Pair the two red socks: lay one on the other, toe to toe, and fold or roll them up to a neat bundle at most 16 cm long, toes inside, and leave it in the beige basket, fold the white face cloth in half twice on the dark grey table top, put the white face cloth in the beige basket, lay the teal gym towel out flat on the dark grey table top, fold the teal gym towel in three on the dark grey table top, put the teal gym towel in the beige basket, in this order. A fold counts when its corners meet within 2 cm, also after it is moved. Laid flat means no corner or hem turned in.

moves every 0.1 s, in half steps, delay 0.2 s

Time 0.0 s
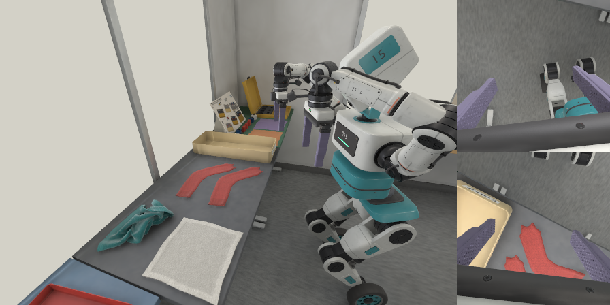C528 R561598504500600500497500400128e613545557 L570590412500600500503500600128e621548362

hold
R500496500 L500496500
R500484500e500484500 L500484500e500484500
R500470500e500468500 L500470500e500468500
R500458500e500458500 L502458500e500458500
R500450500e500456498 L500450500e500456504
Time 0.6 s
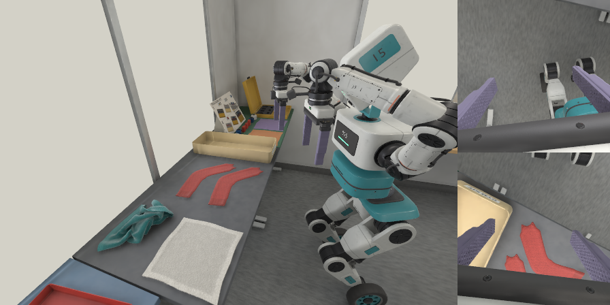C528 R561594504500600500497500400128e613541557 L570587412500600500503500600128e621544362

R500450500e500458498 L500450500e500456504
R500456500e500460500 L500456500e500458502
R500462500e500460500 L500462500e500460500
R500460500e500460500 L500460500e500460500
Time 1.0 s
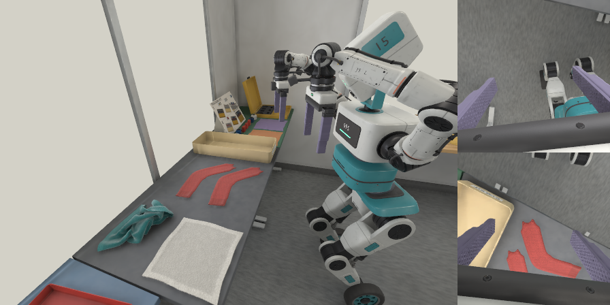C528 R561585504500600500497500400128e613534557 L570577412500600500503500600128e621537363

R500462500e500460500 L500462500e500460500
R500460500e500460500 L500460500e500460500
R500462500e500460500 L500462500e500460500
R500464500e500460502 L500464500e498462498
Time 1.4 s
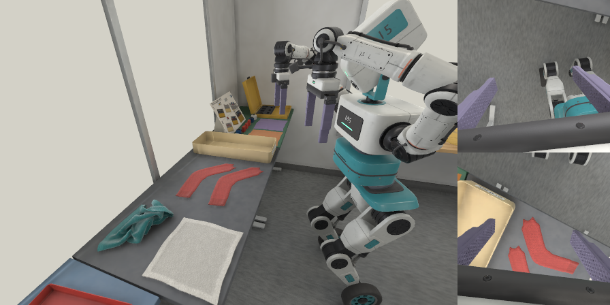C528 R561576504500600500497500400128e613525557 L570568412500600500503500600128e621528363

R500472500e498462504 L500472500e497464494
R500486500e498476504 L500486500e500478496
hold
R500500500
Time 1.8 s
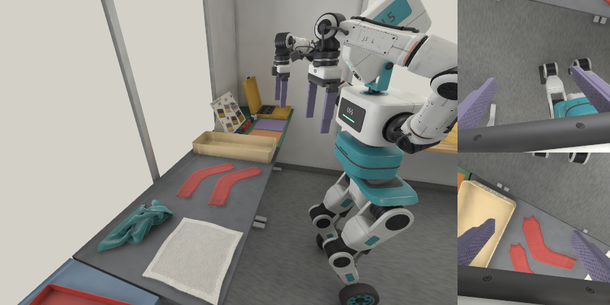C528 R561569504500600500497500400128e613517557 L570561412500600500503500600128e621520362

hold
hold
L500498500
hold
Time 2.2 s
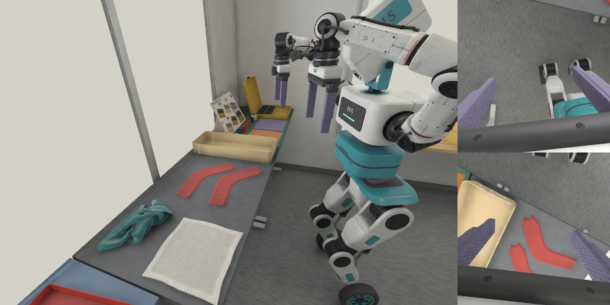C528 R562569504500600500497500400128e613516557 L570561412500600500503500600128e621519362

L499498494500498500500
L501496488500496502500
L502494480498494504500
L503494472498492504500e523498490
L504492463498488504500e529498487
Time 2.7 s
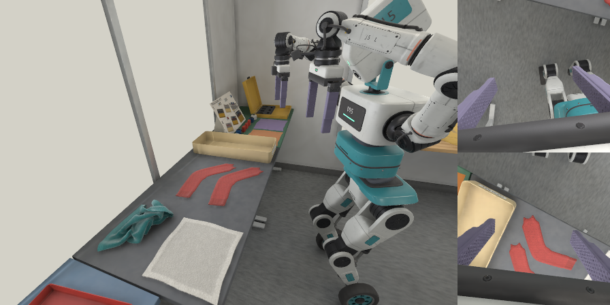C528 R561569504500600500497500400128e613516557 L570561409498600500500500600128e622519361

L505490455500486504500e532500483
L509490449501484506500e536502478
L510492445501484506500e542506476
L514494440501482506500e544508475
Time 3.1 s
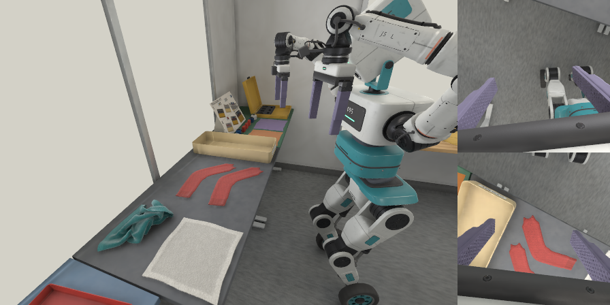C528 R562569504500600500497500400128e613516557 L571559401496600499492500600128e627519358

L517494436503480506500e547512473
L521496433503480506500e551518472
L525502433505480506500e551524471
L527506435507480505500e551528469
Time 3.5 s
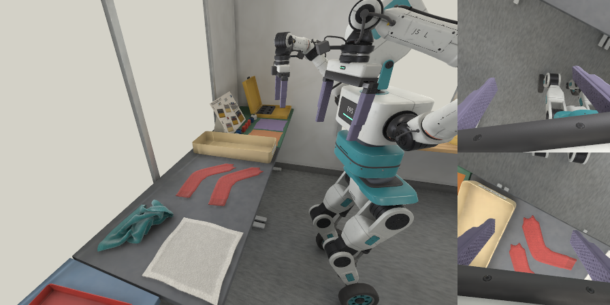C528 R561569504500600500497500400128e613515557 L575558388491600500478498597128e637521352

L527512435508480503500e549534469
L528520439510480503500e547540469
L528526445512482503500e543546469
L527532451512486501500e537552470
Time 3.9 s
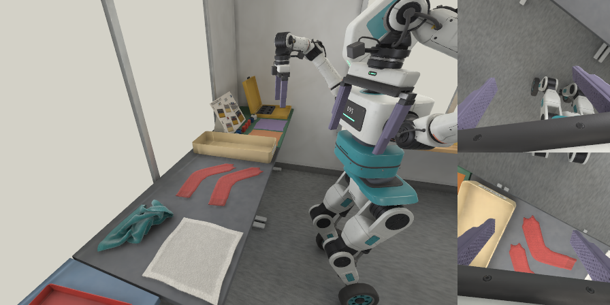C528 R562569504500600500497500400128e613516557 L581560374487599505463491592128e649528345

L524538459512488501500e531556473
L521542468514490501500e523558473
L516546478514494499500e515562474
L509548489514498499500e506564477
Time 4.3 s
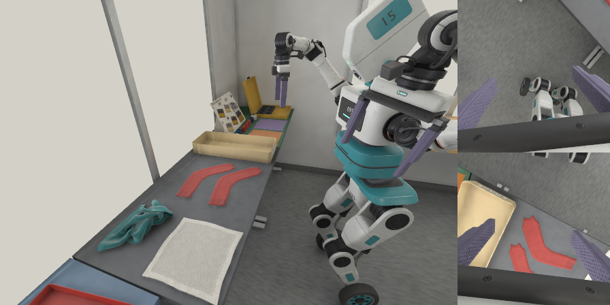C528 R561569504500600500497500400128e613516557 L586567364484598514454480586128e657540338

L504550500514502499500e498560482
L499548510514506497500e486560483
L494544519512508497500e476554486
L489542525508510497500e471552489
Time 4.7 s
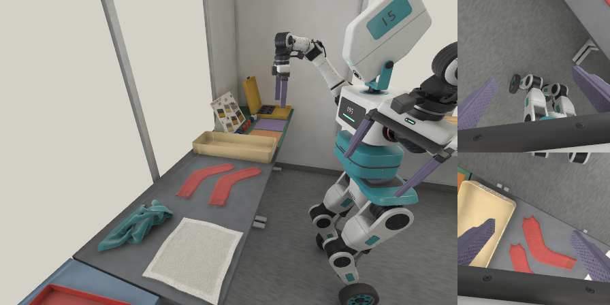C528 R561569504500600500497500400128e613516557 L588578362484596525453470583128e659555333

L485538534506514499500e463546492
L484532540504516500500e455540493
L482526542500516500500e449534497
L483522546498518500500e446526502
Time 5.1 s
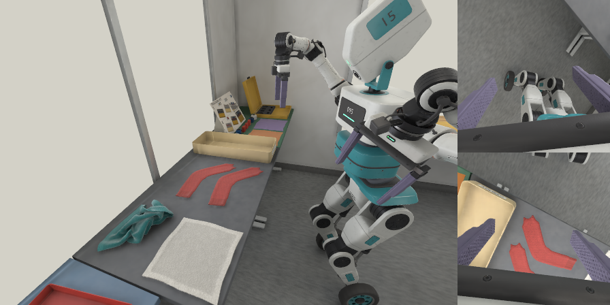C528 R562569504500600500497500400128e613516557 L585587368488594533461466585128e653566330

L483518546496520500500e444520506
Re500498502 L483510546494520501500e446506506
L484506544492518501500e451498511
Re500504500 L484502544488520503500e449490511
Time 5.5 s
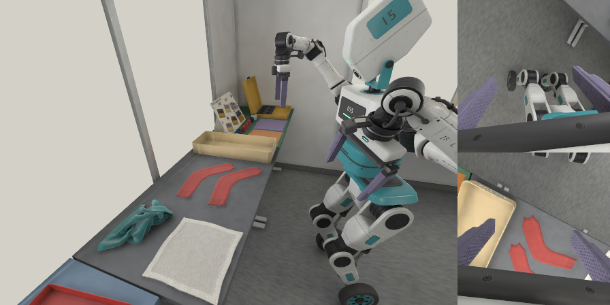C528 R562569504500600500497500400128e613515557 L581591378493595532473468591128e641572330

L486502540486518503500e453486513
L489500533486516503500e459484512
L491496529486514503500e465480512
L493496525485512506500e469474513
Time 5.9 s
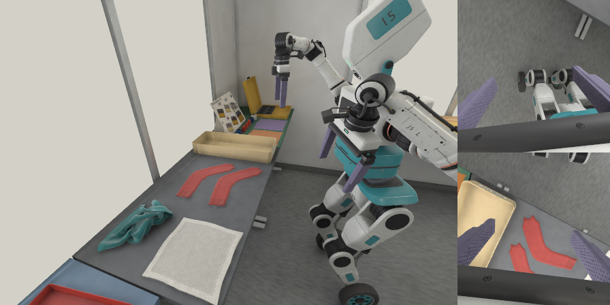C528 R561569504500600500497500400128e613516557 L578592387495597524486476596128e630571333

L494496521485512506500e471478513
L494494517486510503500e477478510
L495494515488508503500e479476512
L497494510488506505500e487478509
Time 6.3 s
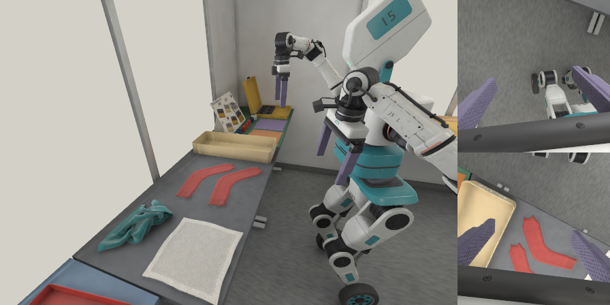C528 R562569504500600500497500400128e613516557 L577591392494599513496487599128e623566336

L497496508488506505500e489478509
L497496506490504503500e491482507
L498496504492504501500
L498496502494502501500
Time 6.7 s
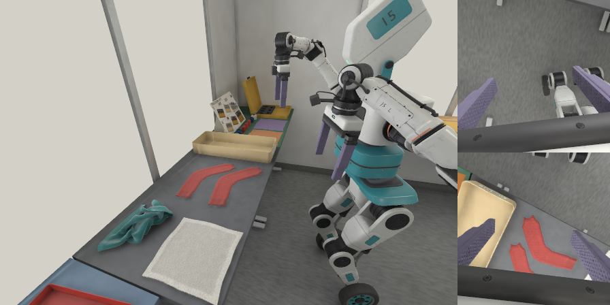C528 R562569504500600500497500400128e613516557 L576590394491600504501496600128e619561338

hold
hold
L500500500500502500500
hold
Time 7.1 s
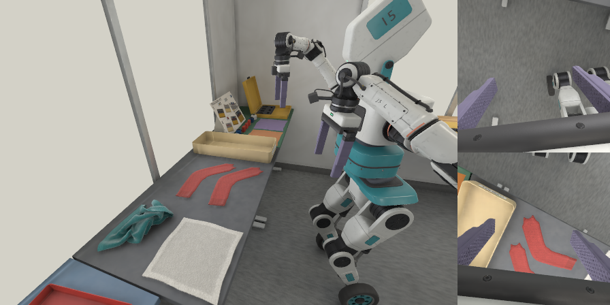C528 R562569504500600500497500400128e613516557 L576589395490600500502500600128e617559339

hold
B500500503
B502500511
B504500523
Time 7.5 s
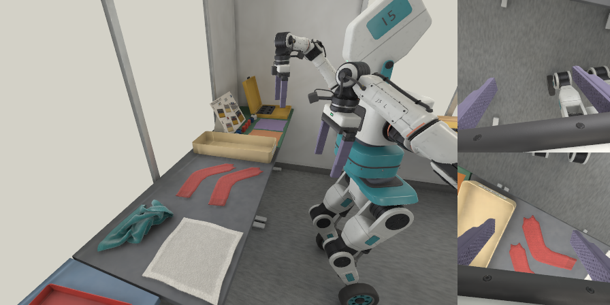C528 R561569504500600500497500400128e613516557 L576589395490600500503500600128e617559339

R498500498 L500502498 B506500535
B508500546
R500500498 B510501555
R500500498 L500500500500498500500 B511501563
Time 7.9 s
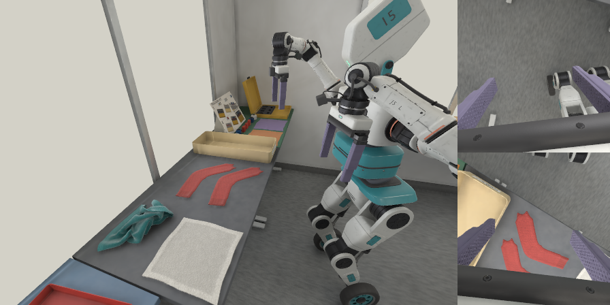C528 R557569496500600500505500400128e606516554 L580589388490600500495500600128e624559336

L502500498 B511501569
R500500498 B512501574
B513501576
B513501576
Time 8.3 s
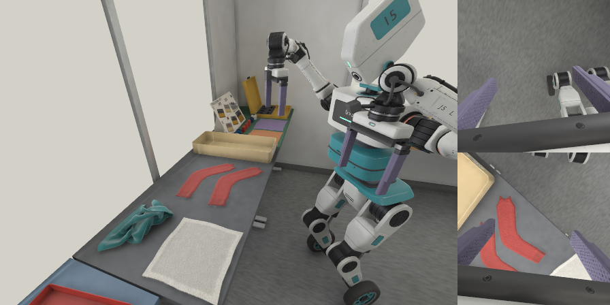C528 R549569473500600500525500403128e586516540 L593589372491600498474500597128e645559331

B512501574
B511500570
B511500565
B510501557
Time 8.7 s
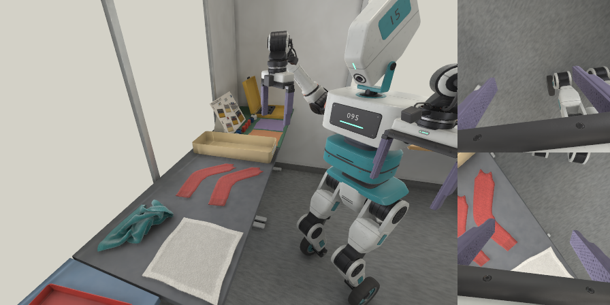C528 R545569445500600500547500411128e566516519 L611589357491600496453500588128e671559329

B508501548
L500500500 B506500538
R501500503 B505500527
R499500504 L496500502 B503500515
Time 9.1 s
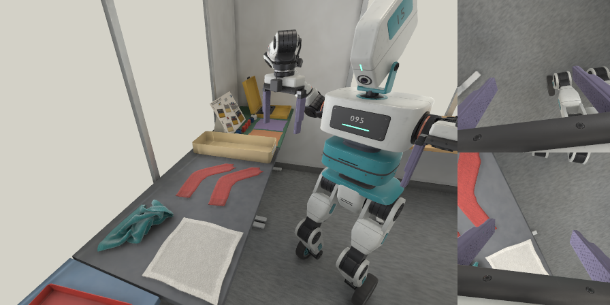C528 R547569424500600500562500421128e552516498 L627589349492600494438500579128e695559333

L496500499500502500500 B503500505
B509500500
B521500499
B534500500
